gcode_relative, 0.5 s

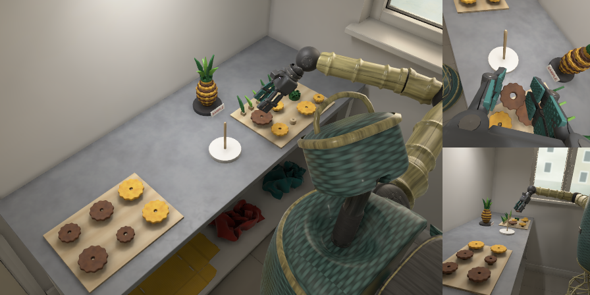R 661 -406 967, 35 54 -77, 83 -56 0, 47. Base. Camera -132 499 1997, 51 -45 -73, -66 -75 -1

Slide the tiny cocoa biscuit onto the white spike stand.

G91 G1 X12.7 Y48.2 Z24.7 A0.2 B0.3 C-2.1 S44.8
